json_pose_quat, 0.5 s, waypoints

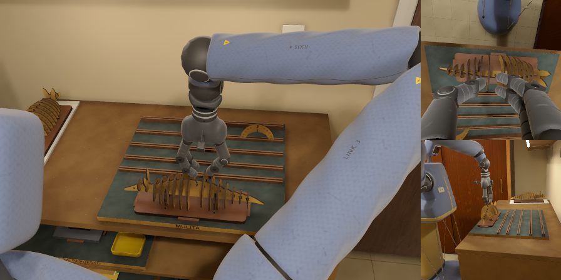R 586 -150 170, -1 8 -100, 0 100 8, 20, tips 0 -22 177, 15 20 178, -15 20 178. Base. Camera -147 -307 905, 75 14 -65, 14 -99 -4
{"arm": {"position": [0.586, -0.150, 0.170], "rotation": [0.003, -0.001, -0.999, -0.042], "gripper": 0.020, "thumb": [0.000, -0.022, 0.177], "index": [0.015, 0.020, 0.178], "middle": [-0.015, 0.020, 0.178]}, "base": [0.000, 0.000, 0.000]}

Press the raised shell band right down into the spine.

{"arm": {"position": [0.587, -0.106, 0.170], "rotation": [0.002, -0.005, -1.000, -0.024], "gripper": 0.076, "thumb": [0.000, -0.050, 0.176], "index": [0.015, 0.048, 0.178], "middle": [-0.015, 0.048, 0.178]}}
